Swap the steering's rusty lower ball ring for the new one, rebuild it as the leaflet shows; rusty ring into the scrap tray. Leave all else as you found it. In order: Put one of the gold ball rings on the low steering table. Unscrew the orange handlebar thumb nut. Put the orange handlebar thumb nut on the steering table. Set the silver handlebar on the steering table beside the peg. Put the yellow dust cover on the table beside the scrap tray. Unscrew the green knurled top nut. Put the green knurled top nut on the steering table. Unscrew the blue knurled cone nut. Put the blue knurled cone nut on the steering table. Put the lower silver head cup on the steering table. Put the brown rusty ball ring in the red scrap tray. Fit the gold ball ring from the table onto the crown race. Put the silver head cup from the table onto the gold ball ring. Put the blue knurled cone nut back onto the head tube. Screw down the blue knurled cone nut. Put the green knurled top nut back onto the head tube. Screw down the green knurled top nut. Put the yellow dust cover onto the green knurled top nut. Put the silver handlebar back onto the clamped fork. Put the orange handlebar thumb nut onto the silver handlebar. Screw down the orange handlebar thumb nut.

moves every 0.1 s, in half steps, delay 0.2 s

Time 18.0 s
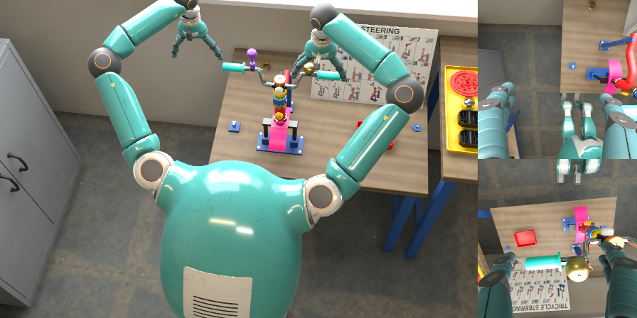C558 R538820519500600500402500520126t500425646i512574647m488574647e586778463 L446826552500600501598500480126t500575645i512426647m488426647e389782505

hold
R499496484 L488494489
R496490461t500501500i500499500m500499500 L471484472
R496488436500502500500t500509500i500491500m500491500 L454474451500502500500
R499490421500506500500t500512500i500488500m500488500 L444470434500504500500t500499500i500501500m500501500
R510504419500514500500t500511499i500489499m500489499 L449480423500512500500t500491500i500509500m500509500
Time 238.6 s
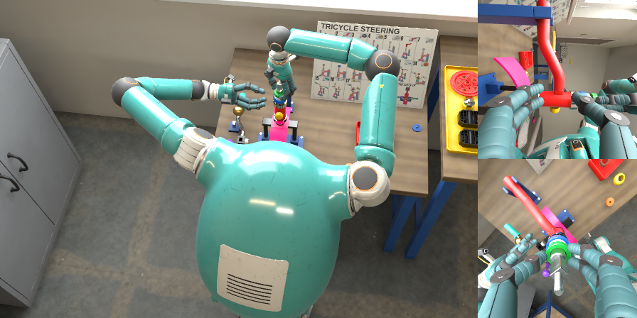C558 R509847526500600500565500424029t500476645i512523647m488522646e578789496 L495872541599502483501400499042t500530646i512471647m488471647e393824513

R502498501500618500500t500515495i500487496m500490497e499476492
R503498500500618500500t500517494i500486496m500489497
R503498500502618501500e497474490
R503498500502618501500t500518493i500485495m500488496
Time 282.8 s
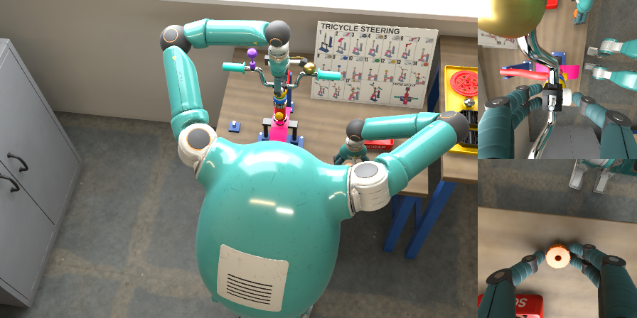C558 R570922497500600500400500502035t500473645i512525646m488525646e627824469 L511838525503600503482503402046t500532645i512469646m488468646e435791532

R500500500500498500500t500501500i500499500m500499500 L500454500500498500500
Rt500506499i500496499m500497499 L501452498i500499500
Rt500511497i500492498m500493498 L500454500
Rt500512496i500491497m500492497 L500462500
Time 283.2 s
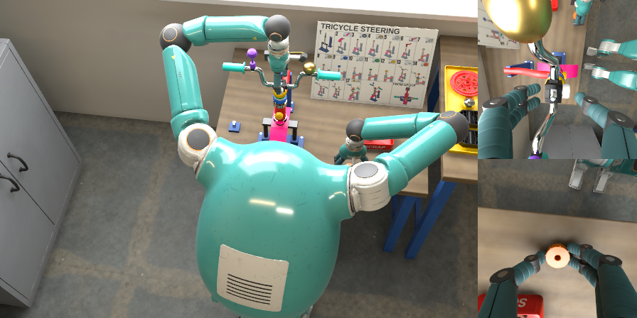C558 R569922497500600500400500502029t500476645i512523647m488522647e627824469 L511832525503600503483503401052t500536645i512467646m488466646e436788531

Rt500513496i500488497m500490497 L500478500
Rt500510497i500490497m500492498
Rt500508498i500491498m500493499
Ri500492498m500494499
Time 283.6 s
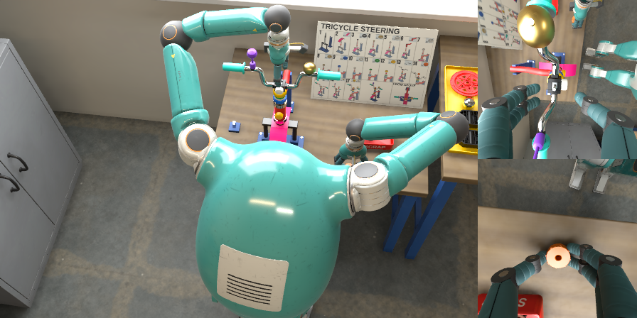C558 R569922497500600500400500502026t500478645i512522646m488521646e627824469 L511824525503600503483503401053t500536646i512466646m488466646e437785530

R500496500 L500500497
R500472500t500509497 L490498476
R500444500500496500500 L478494451e480486491
R498420499500482500500 L466492430e473480486
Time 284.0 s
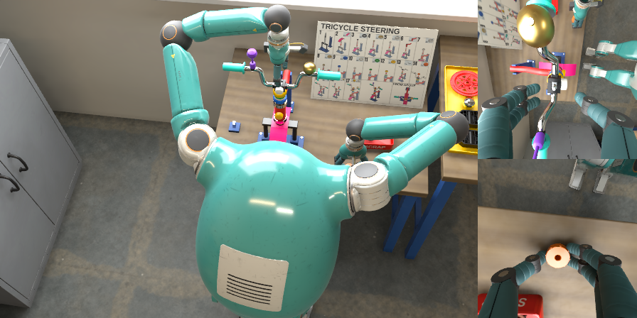C558 R569921497500600500400500502027t500477645i512522647m488520646e627824469 L511824525503600503483503401053t500536646i512466646m488466646e437785530

R500404497500466500500 L457492419e468478483
R498398496500452500500t500510497i500491498m500493498 L444492427
R498396496500444500500t500511496i500490497 L431494445
R498398496500442500500t500512496i500489497m500491497e506434477 L416498463
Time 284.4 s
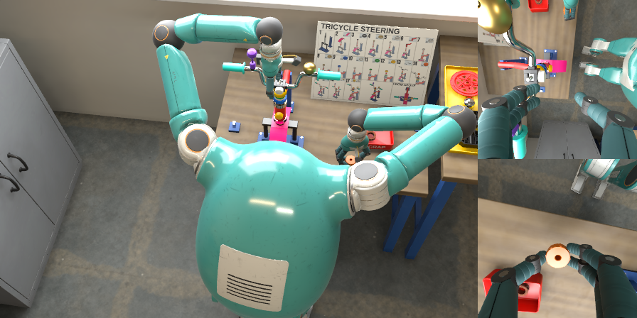C558 R569905496500600500401500488027t500477645i512522647m488521647e630813466 L504823510503600503483504401053t500536646i512466646m488466646e431781527

R498396496500442500500t500513496e504436473 L403500478
R498396496498442499500e504444473 L398500485
R499398494498442499500e502450472 L399500488
R500398497500442500500 L398498489
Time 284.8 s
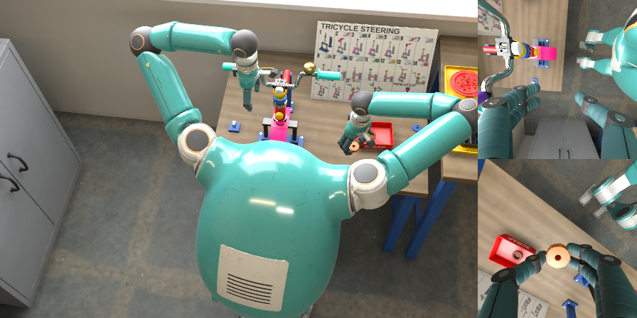C558 R569882495500600501415500447026t500478645i512522647m488520646e631799460 L486822502503600503483504401053t500536646i512466646m488466646e413781520

R497398498500442500500 L402500490
R488398499498440499500 L418500492
R478400500498438499500 L441500493
R461408504500436500500e475462519 L471500497
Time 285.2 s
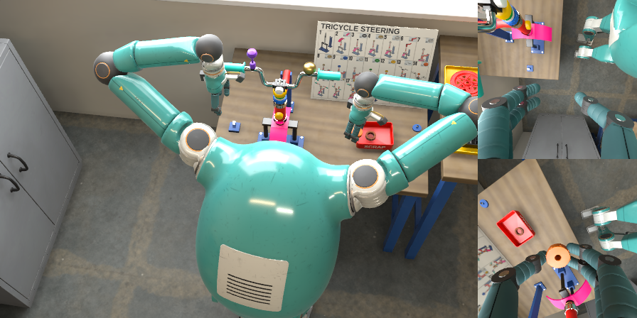C558 R569859494500600501446500416026t500478645i512522647m488520646e632789454 L463822499503600503483503401053t500536646i512466646m488466646e390786501

R445418508500438500500e462462537
R429432511498442499500t500510497i500490497m500493498e451464553 L499500502
R415448514498446499500t500508497i500492497m500494498e440470565
R405462517500452500500e429476570
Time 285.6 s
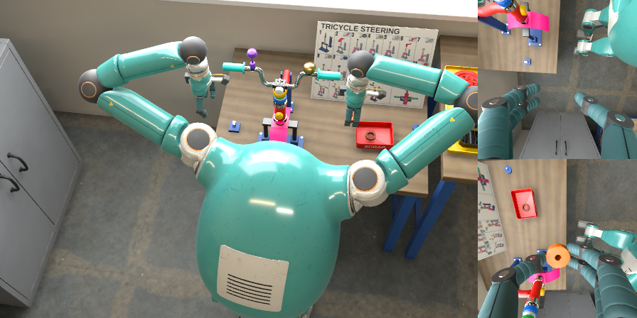C558 R561838495500600501491501400026t500478645i512522647m488520646e626781458 L455822498503600502483503402053t500536646i512466646m488466646e383787490

R401472519500458500500e424478567
R400478518499460502500t500509497i500492498e420482562
R401480519500462503500e417488556
R408484526502462501500e418494550
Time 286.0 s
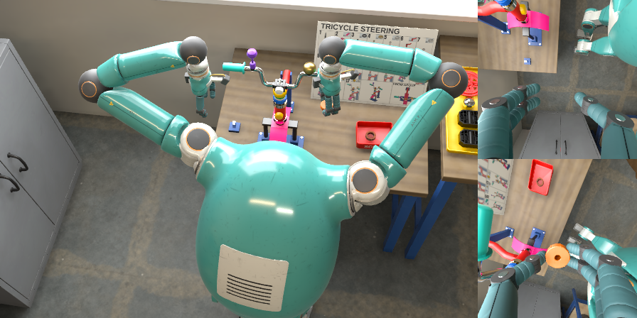C558 R540829498501600500529500404027t500477645i512522646m488520646e611775473 L455822498503600502483503401053t500536646i512466646m488466646e383787491

R420490534502464501500e423500544
R435498552502464501500
R446504567500464500500
R461508563500470500500t500510497
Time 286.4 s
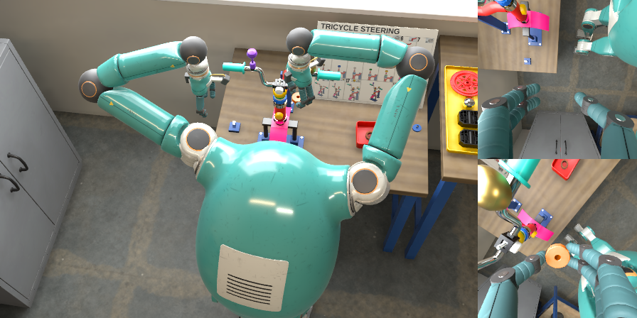C558 R520825503500600500555500417027t500477645i512522646m488520646e593773484 L455822498503600503483503401053t500536646i512466646m488466646e383787491

R474506550502478501500t500511496i500491497m500493498
R488504528502488501500t500510497i500492498m500494499
Rm500495499
R502500501t500509498
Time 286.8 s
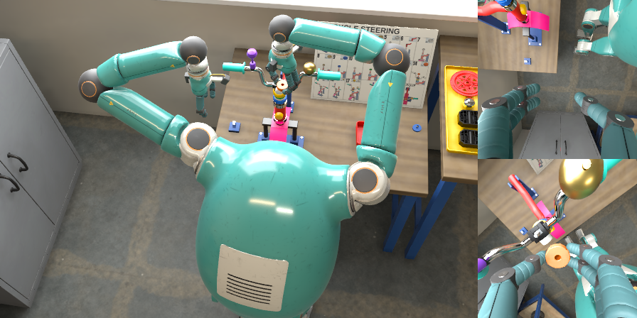C558 R511826516500600499573499431027t500477645i512522646m488520646e581778491 L455822498503600502483503401053t500536646i512466646m488466646e383787491

Rm500494498
R500500500
hold
hold
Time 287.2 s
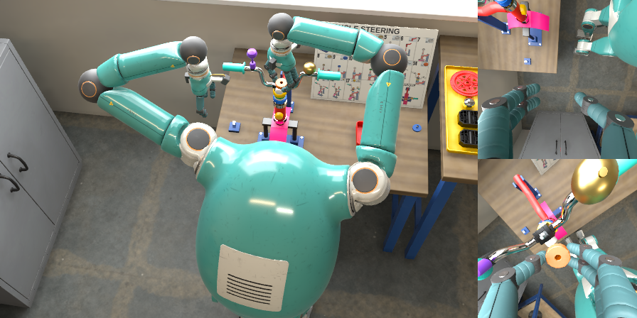C558 R510826518500600500574500433027t500478645i512522647m488521647e580778492 L455822498503600503483503401053t500536646i512466646m488466646e383787491

R500500514
R499500529e485500504
R498502535e485502504
R496502534e484504506
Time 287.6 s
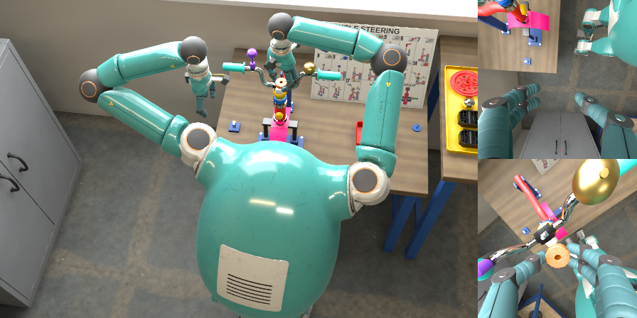C558 R510826519500600500574500432027t500477646i512522647m488520646e580778492 L455822498503600503483503401053t500536646i512466646m488466646e383787491

R499504526
R500506514 L500500500
R500506507
hold
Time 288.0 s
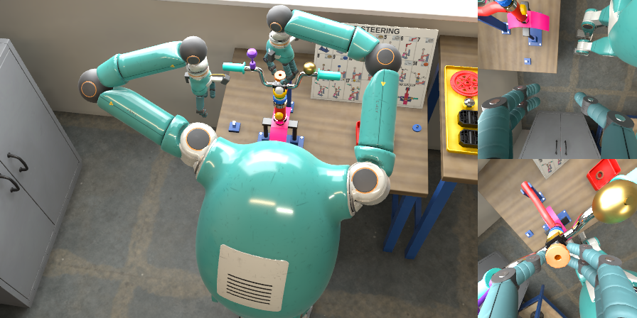C558 R510827526500600500574500432027t500477646i512522647m488520646e577779493 L455822498503600503483503401053t500536646i512466646m488466646e383787491

hold
hold
R500502500
R500506500
R501510498
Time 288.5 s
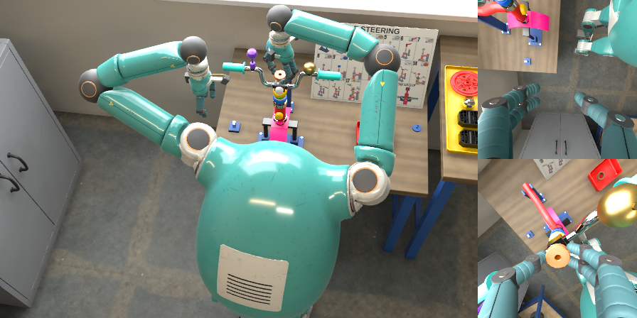C558 R510828527500600500574500432027t500477646i512522647m488520646e576780493 L455822498503600503483503401053t500536646i512466646m488466646e383787490

R501510498
R500510500
R500512500
R500512500
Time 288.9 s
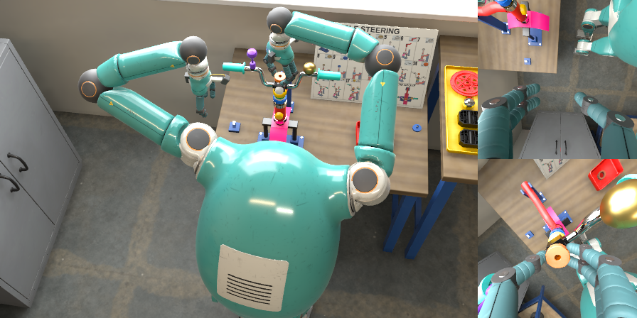C558 R510830526500600500574500432027t500477646i512522647m488520646e577781494 L455822498503600503483503401053t500536646i512466646m488466646e383787490

R500512500
R500510500
R500500500t500511496i500491497m500494498
Rm500493498
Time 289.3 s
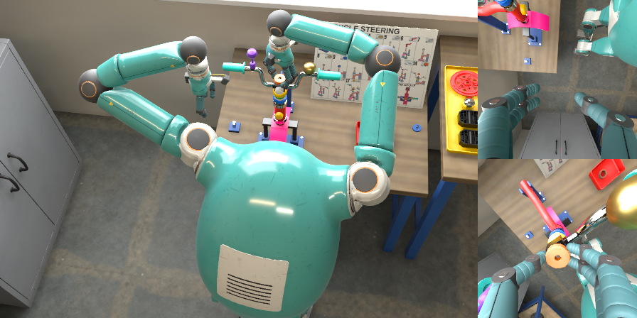C558 R509832526500600500574500432027t500477646i512522647m488520646e577782494 L455822498503600503483503401053t500536646i512466646m488466646e383787490

hold
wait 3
R502500501500548500500t500509497i500492498m500495499
R502500501500598500500t500512496i500490497m500493498e499480492
R503500500500614500500m500492498
